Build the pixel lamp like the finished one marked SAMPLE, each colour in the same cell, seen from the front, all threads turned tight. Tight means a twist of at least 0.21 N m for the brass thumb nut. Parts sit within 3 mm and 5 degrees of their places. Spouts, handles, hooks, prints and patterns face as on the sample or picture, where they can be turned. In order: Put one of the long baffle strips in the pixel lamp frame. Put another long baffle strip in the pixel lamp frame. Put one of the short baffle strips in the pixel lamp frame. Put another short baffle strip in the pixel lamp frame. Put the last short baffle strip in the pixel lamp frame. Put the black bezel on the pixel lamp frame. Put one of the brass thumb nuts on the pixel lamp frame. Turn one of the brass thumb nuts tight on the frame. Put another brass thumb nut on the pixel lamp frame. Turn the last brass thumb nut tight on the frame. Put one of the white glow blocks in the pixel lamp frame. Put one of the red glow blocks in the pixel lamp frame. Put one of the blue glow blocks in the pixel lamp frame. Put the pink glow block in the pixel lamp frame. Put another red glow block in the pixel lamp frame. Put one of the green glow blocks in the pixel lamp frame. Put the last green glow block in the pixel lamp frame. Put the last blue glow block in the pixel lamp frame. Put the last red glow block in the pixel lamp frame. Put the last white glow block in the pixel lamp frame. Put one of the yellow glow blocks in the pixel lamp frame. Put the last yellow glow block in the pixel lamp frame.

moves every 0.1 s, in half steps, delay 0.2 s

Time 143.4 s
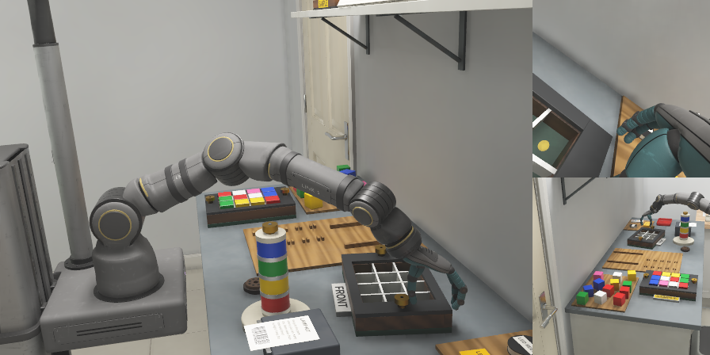C516 R567628473500600500598500480058t515506605i518577606m504577606e477568519

R471500513t498494499
R479500525t500497500
R485500531
R473498530t504500500e482474531
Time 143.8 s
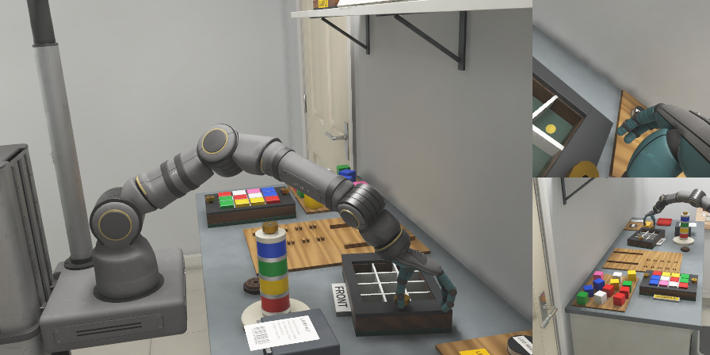C516 R562628473500600500598500480063t509501604i518577606m504577606e475563520

R458498524t506501500e475464531
R462498514t506502500
Rt501502500
R494500501
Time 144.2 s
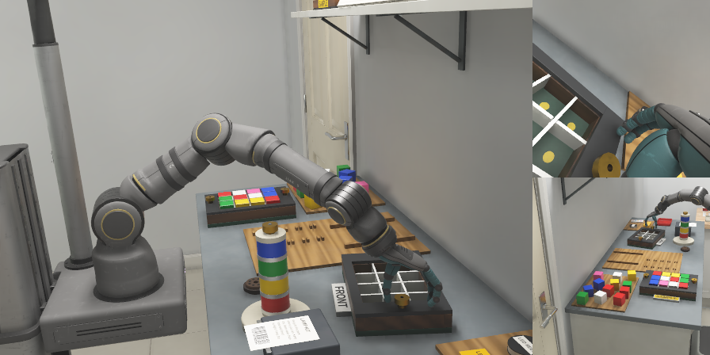C516 R557628478500600500598500481064t513500604i518577606m504577606e472559525

hold
hold
R511498496
R523500492
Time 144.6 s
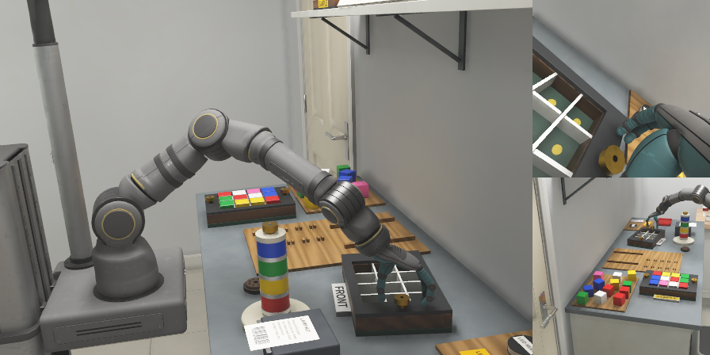C516 R555628478500600500598500480062t513502604i518577606m504577606e470556526

R533500489
R535502493
R529500504
R524500518
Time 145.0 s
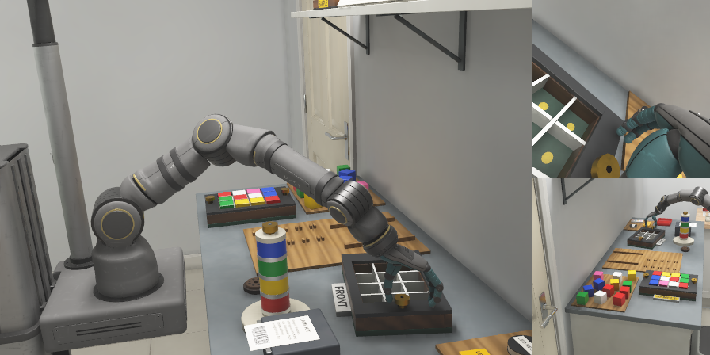C516 R559628477500600500598500480062t513502604i518577606m504577606e472559525

R527498520
R534498515t502507501
R534500501t501509501
R529502487t499510501
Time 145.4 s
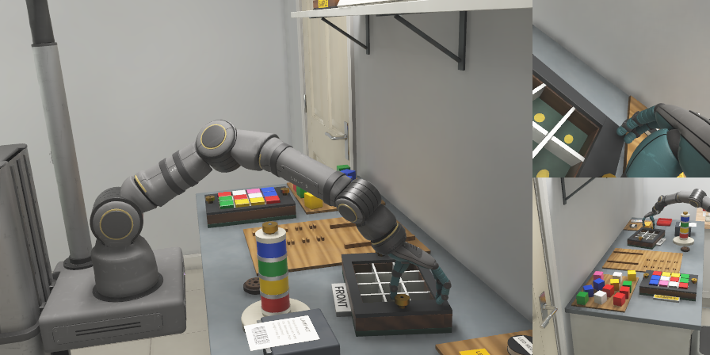C516 R563628480500600500598501480068t514496604i518577606m504577606e474562524

R520500473t497509501
R512500467t496506500
R497500463t495504500
R488500466t495502499
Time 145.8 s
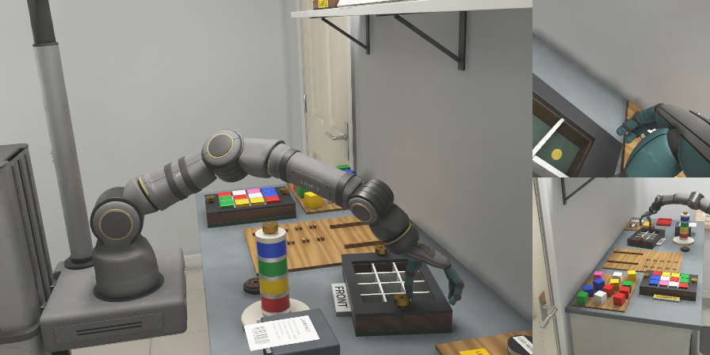C516 R568628478500600500598501480060t517504605i518577606m504577606e477567522

R478498476t499497500
R473498485t501495500
R473498500
R473500513
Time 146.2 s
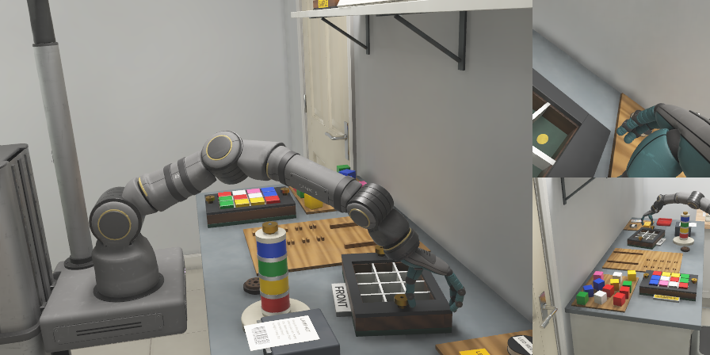C516 R566628472500600500598500480058t511506605i518577606m504577606e477567518

R479500525
R488500533t502497500e490486530
R501500536t504497500e497498528
R513500537t507498500
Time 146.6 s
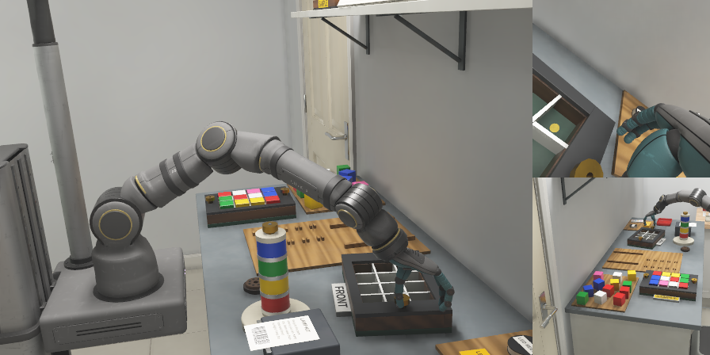C516 R561629474500600500598500480060t508504604i518577606m504577606e474562521

R526500529t509501500
R533498519t511505501
R538498506t509509501
R531500488t503509501
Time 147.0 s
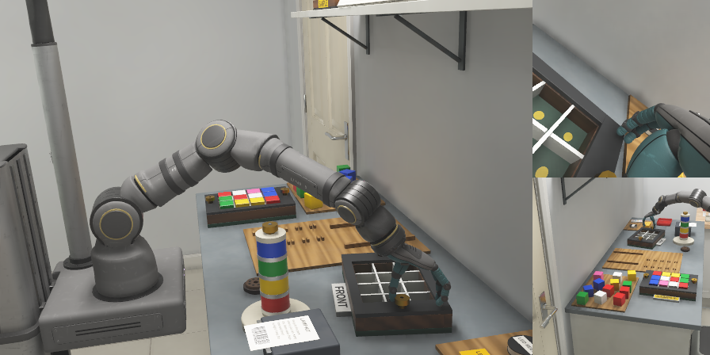C516 R563628479500600500598500481070t513494604i518577606m504577606e474562524

R521500475t499506500
R510500470t496501500
R499502467t495499500
R489500467t495497500
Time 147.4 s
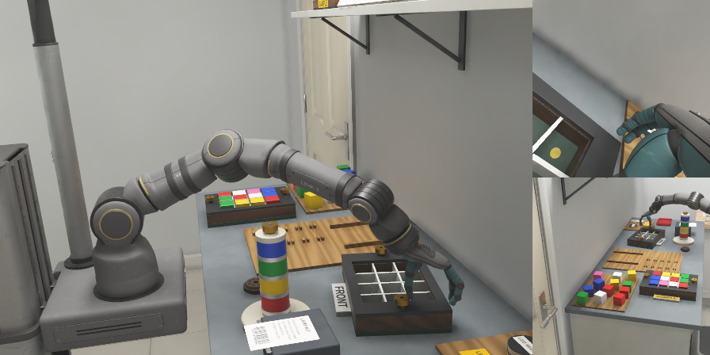C516 R568628477500600500598500480060t517504604i518577606m504577606e477567522

R477500473t494497500
R470500483t494495500
R468500499
R471500513t498494499
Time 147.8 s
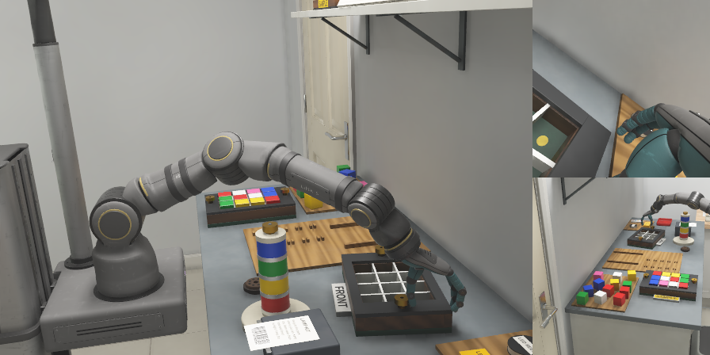C516 R566629472500600500598500480058t513506605i518577606m504577606e477567518

R479498525t501499500
R489500532t503499500
R502500534t504500500
R512500534t507501500
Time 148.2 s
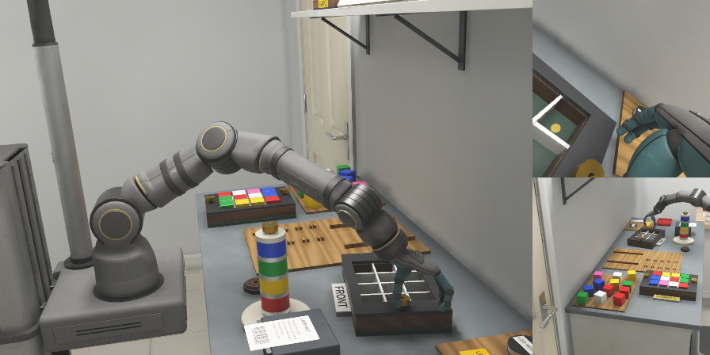C516 R561629474500600500598500480063t508501604i518577606m504577606e474562521

R524498528t509503501
R533498519t510506501
R539498504t508509501
R532500487t503510501
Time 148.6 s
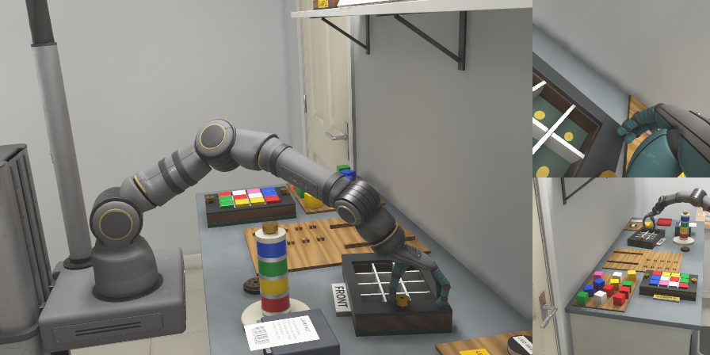C516 R563629479500600500598500481069t512495604i518577606m504577606e474562524

R521500475t500507500
R510500470t499504500
R499500467t496499500
R488500469t496497500e500502490
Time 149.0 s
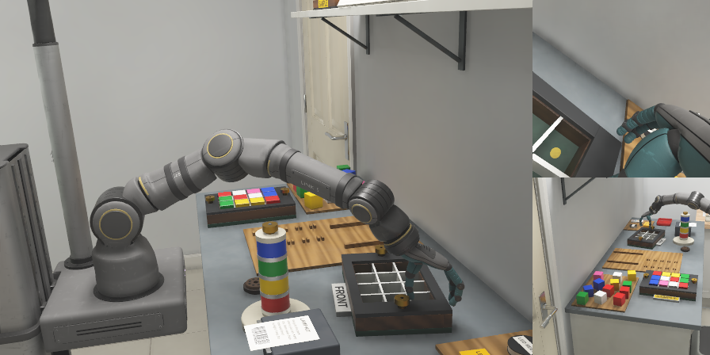C516 R568629477500600500598500480059t517505604i518577606m504577606e477567521

R478500476t496496500
R471500486t497496500
R470500497t497494500
R472500511t498493499
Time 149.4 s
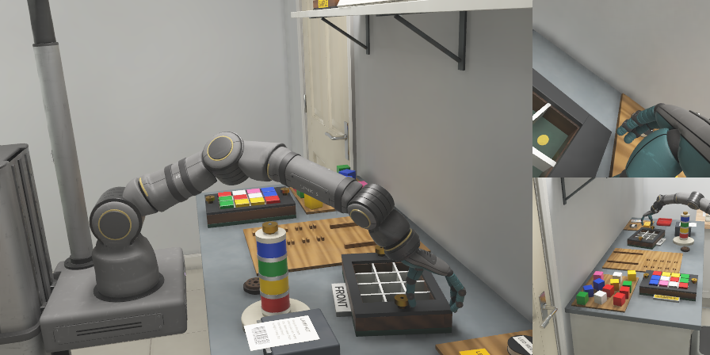C516 R566629473500600500598500480058t514507605i518577606m504577606e477567519

R479498525t500493499
R483498533
R472498531t503497500
R457498525t505498500
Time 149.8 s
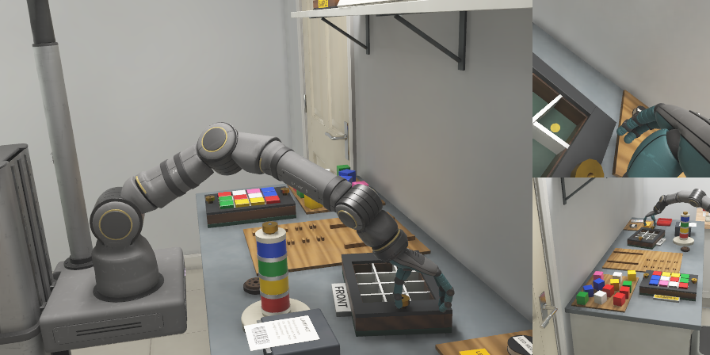C516 R561629474500600500598500480063t508501604i518577606m504577606e475563521

R462498514t505501501
R478500506t502503501
hold
Rt500503500
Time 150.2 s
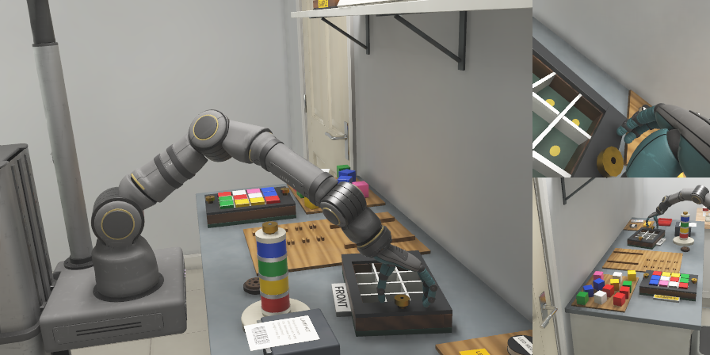C516 R555629478500600500598500480065t513499604i518577606m504577606e471557525

hold
R501500498
R512500497
R523500492
R532500491
R533500492
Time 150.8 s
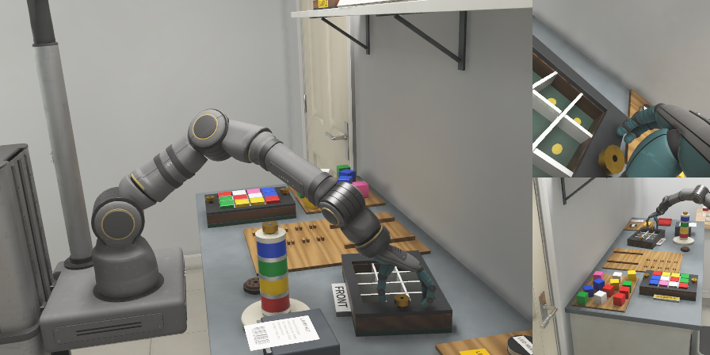C516 R555629478500600500598500480062t513502604i518577606m504577606e470557525

R528500506
R524500518
R527500520
R534500515t502507501
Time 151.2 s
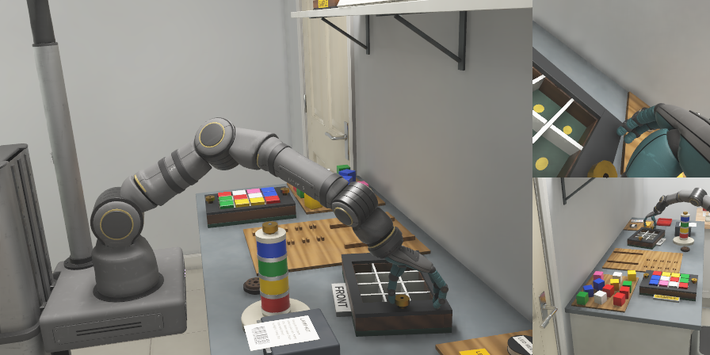C516 R560629477499600500598501480065t513499604i518577606m504577606e474561523

R536500499t501509501
R529500484t499509501
R520498473t498509500
R511498466t496506500
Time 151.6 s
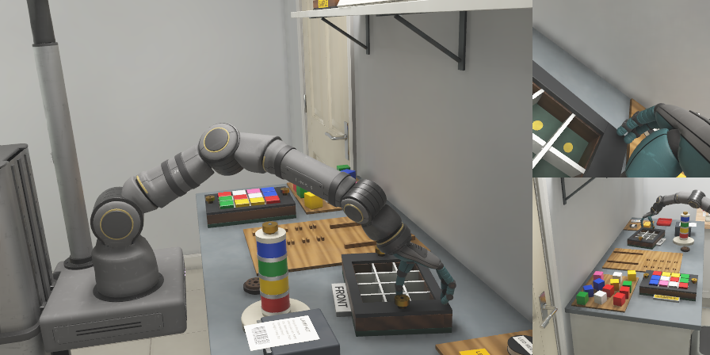C516 R565629480499600500598501480066t515498604i518577606m504577606e475565524

R497500463t495504500
R488500469t498498500
R479498477t500496500
R473498485t500496500e491482508
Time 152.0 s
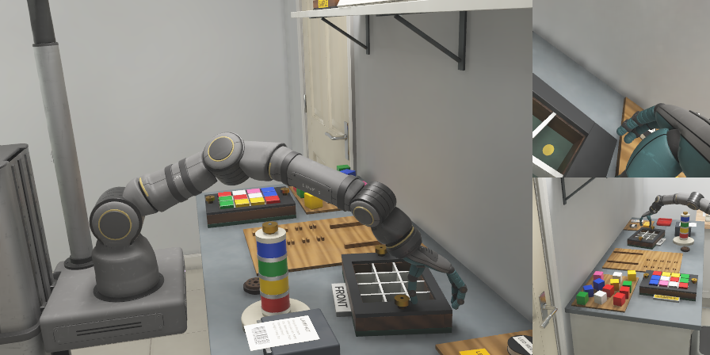C516 R568629475499600500598501480057t513507605i518577606m504577606e477568519

R471500499
R472500511t501497500
R479500525
R488500533t502496500
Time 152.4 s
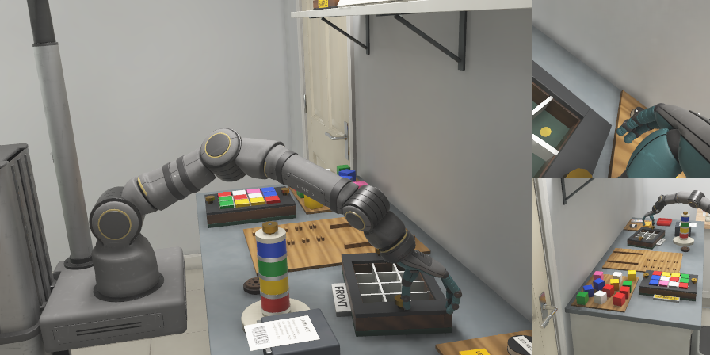C516 R564629472500600500598500480060t512504605i518577606m504577606e476565519

R502500538t504496500
R513498537t507497500
R526498529t509501500
R533498519t510505501
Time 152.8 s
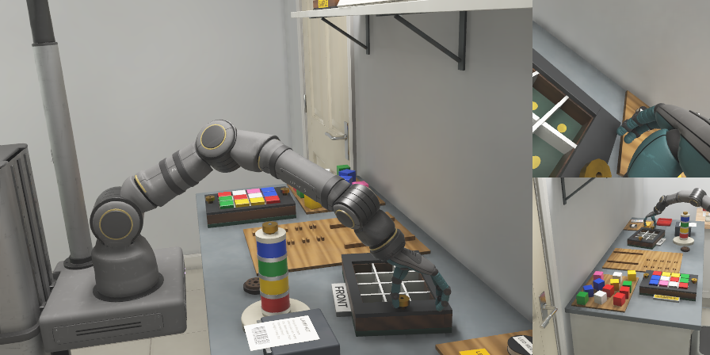C516 R561629475500600500598500480063t507501604i518577606m504577606e474562523

R536500502t507508501
R531500485t502508501
R519500474t499505500
R511498468t496503500
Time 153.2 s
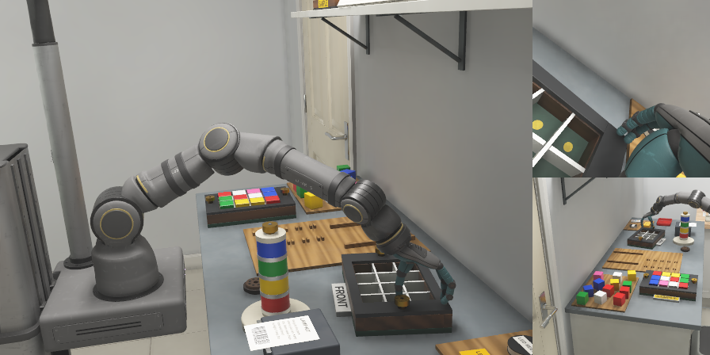C516 R565629480500600500598500481065t517499604i518577606m504577606e475564524

R504500461t495500500
R498500456t494499500
R482500464t496498500
R465500479t499498500
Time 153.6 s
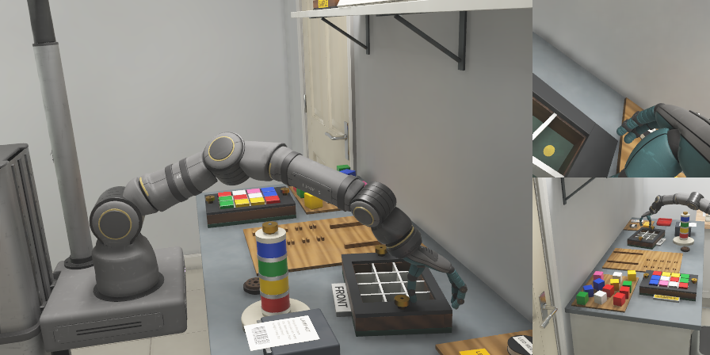C516 R568629475500600500598500480059t516505605i518577606m504577606e477568519

R454498501e481462526
R454498518
R465498534
R476498542
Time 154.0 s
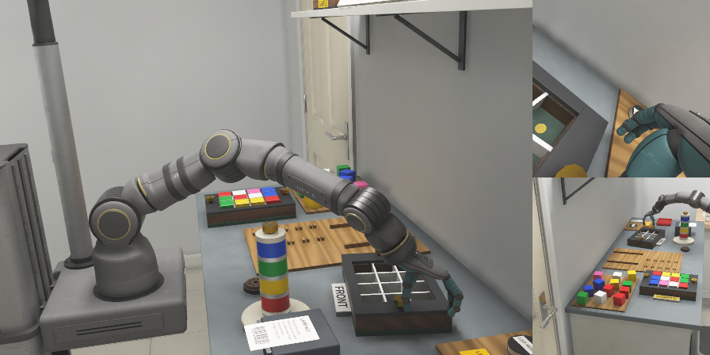C516 R563629470500600500598500480062t513502605i518577606m504577606e476565518

R477500538
R472500524
R477500511
hold
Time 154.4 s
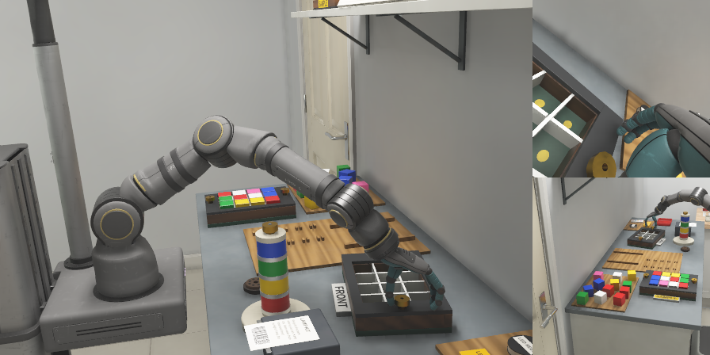C516 R558629477500600500598500480062t513502605i518577606m504577606e472559524

hold
hold
R511498496
R523498492
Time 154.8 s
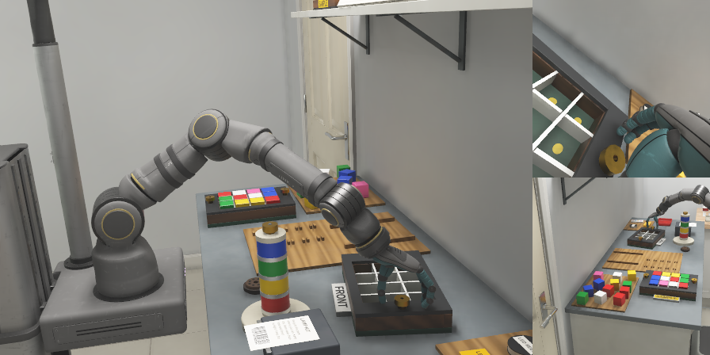C516 R555629478500600500598500480062t513502605i518577606m504577606e470557526

R532500491
R533502492
R528500506
R525500516
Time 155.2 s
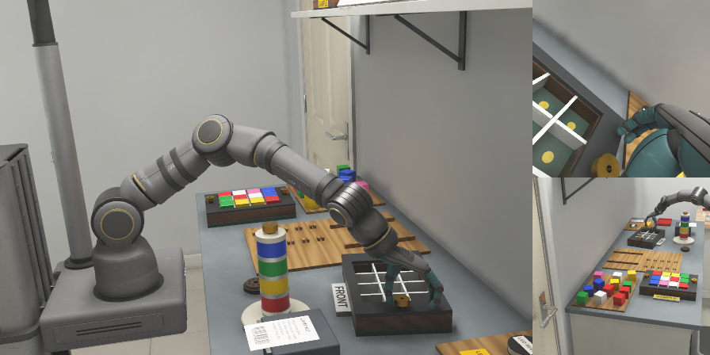C516 R559629477500600500598500480062t513502605i518577606m504577606e472559524

R527500520t501506501
R534498515t502508501
R534500501t501510501
R531500485t499511501
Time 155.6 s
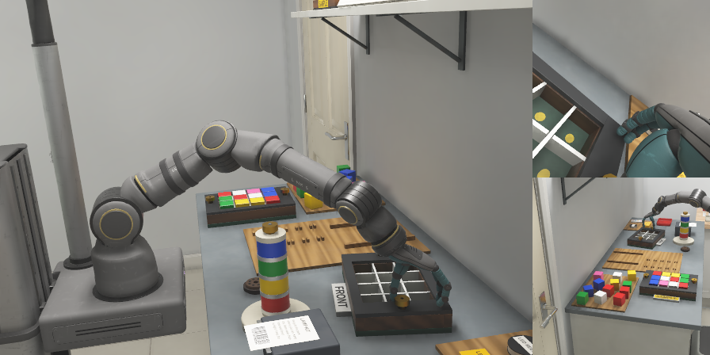C516 R563629480500600500598501480069t513495604i518577606m504577606e474562524

R530500470t498510500
R528498461t497507500
R512500457t498500500
R488500459t499496500
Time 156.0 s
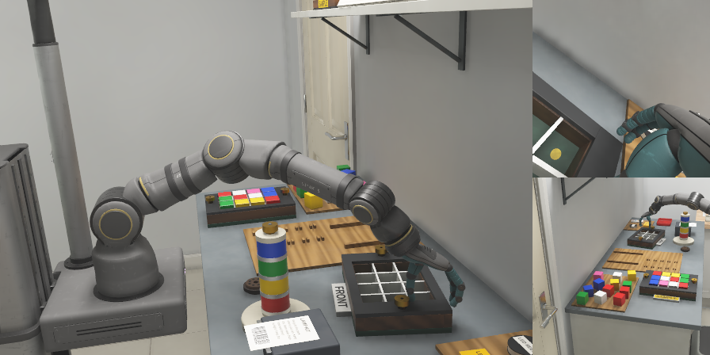C516 R569629477499600500598501480058t514506605i518577606m504577606e477567521

R467498468
R454498481t500497500e485464514
R452498502e481460529
R454500518
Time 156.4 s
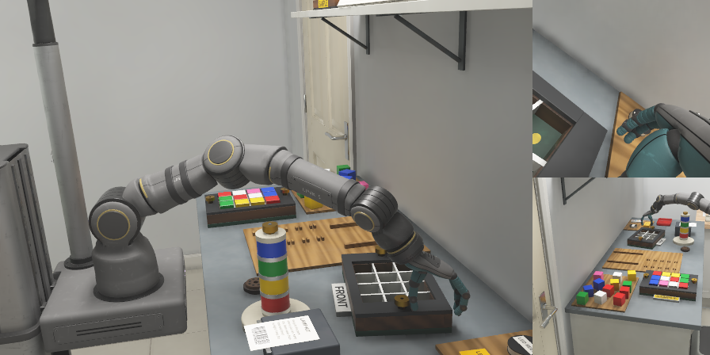C516 R567629471500600500598500480061t512503605i518577606m504577606e477569516

R467500535
R476498542
R477498538
R472498524
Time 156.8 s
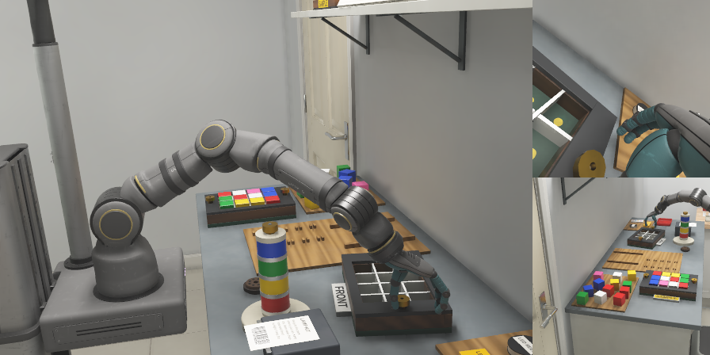C516 R559629474500600500598500480062t512502605i518577606m504577606e474562521

R476500509
hold
hold
hold
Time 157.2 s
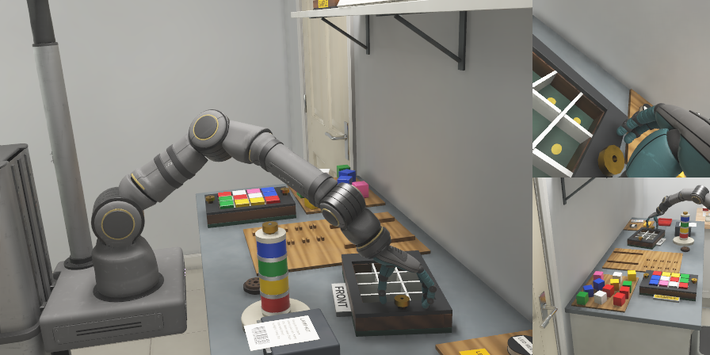C516 R555629478500600500598500480062t513502605i518577606m504577606e471557525

Rt500502500m500498500
Rt500505500i499497500m500495500
hold
Rt500504500m500495500
Rt500504500i500498500m500495500
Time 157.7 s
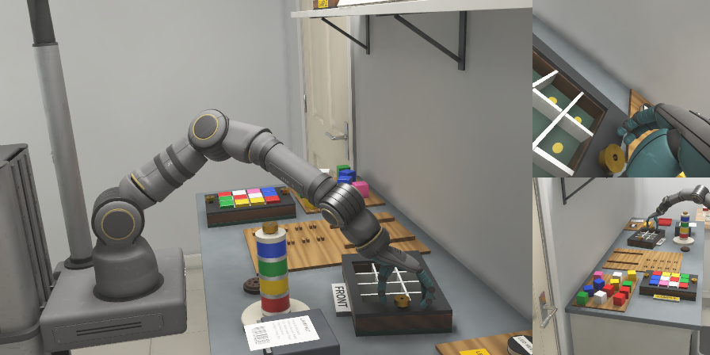C516 R555629478500600500598500480057t513505605i518576606m504574606e470557526

Rt500504500i500498500m500495500
Rt500504500m500495500
Rt500504500i500498500m500494500
Rt500504500i500497500m500494500
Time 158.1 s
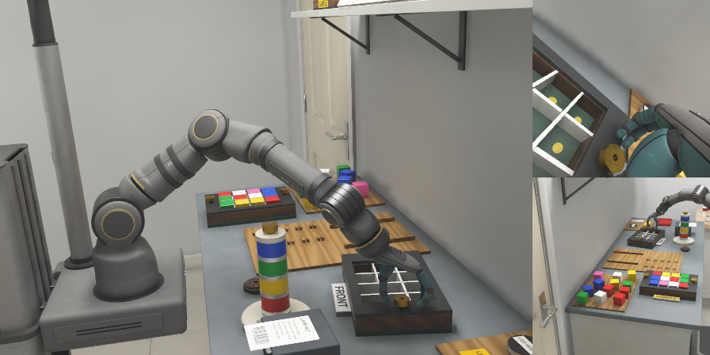C516 R555629478500600500598500480048t513509605i517573606m504568606e470557526

Rt500504500m500494500
Rt500504500m500494500
Rt500504500i500497500m500494500
Rt500504500m500494500
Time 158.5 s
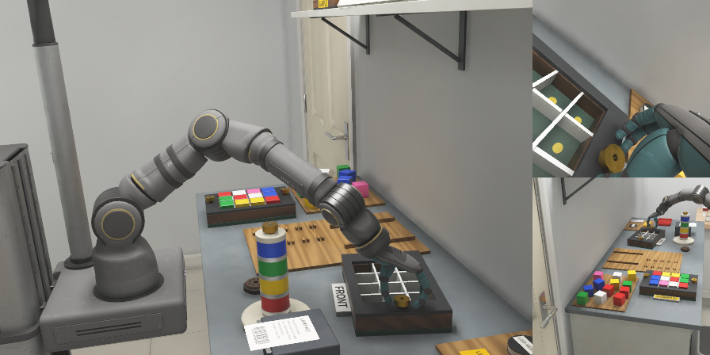C516 R555629478500600500598500480039t513514605i517570606m504561606e470557526

Rt500504500i500496500m500494500
Rt500504500i500495500m500494500
Rt500504500i500494499m500494499
Rt500502500i500494499m500499499
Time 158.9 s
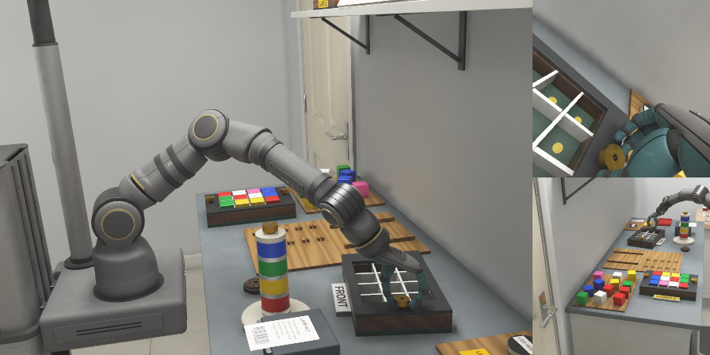C516 R555629478500600500598500480030t513518605i517567606m504554606e470557526

Rt500499500i500494500
hold
Ri500496500
Ri500494500
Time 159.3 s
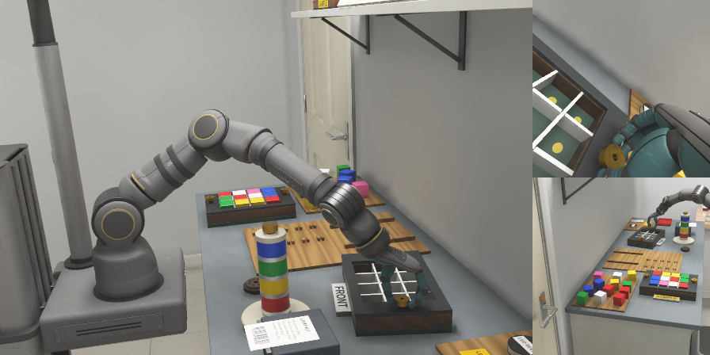C516 R555629478500600500598500480026t513518605i517560605m504554606e470557526

Ri500494500
Ri500495500
Rt500505499i500498499m500498499
Rt500510498i500495498m500497499
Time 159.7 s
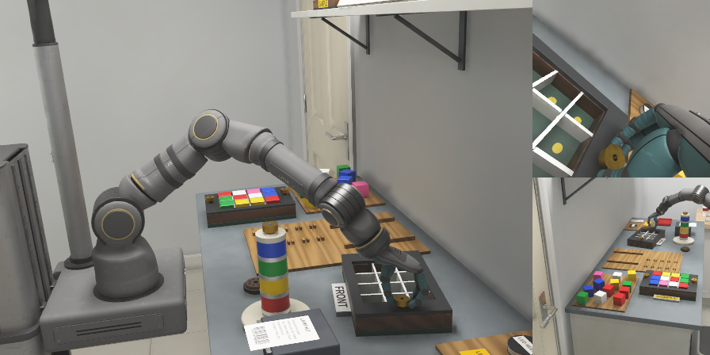C516 R555629478500600500598500480023t513519605i517555606m504553605e470557526

Rt501514497i500492497m500495498
R500498500500502500500t501514497i500491497m500495498
R500498500500518500500t501510498i500493498m500496499
R500498500500536500500
R500498500500556500500m500497499
R500500500500568500500
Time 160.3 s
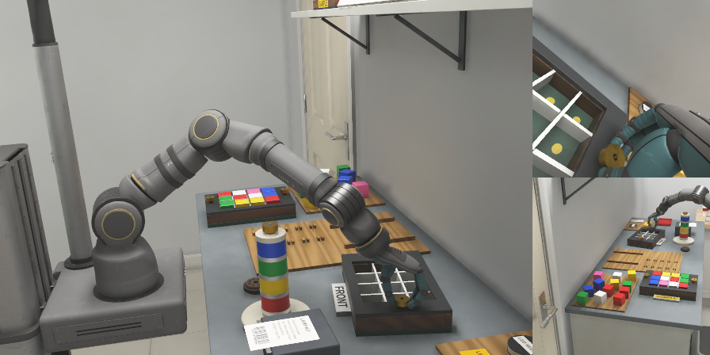C516 R555629478500600500597500475020t512520604i518554605m504552605e470557526

R500498500498582499500t502511498i499493498e515568581
R500498500498592499500t503512497i499492497m500496498
R500498500498598499500t503514496i499491497
R500498500498598499500
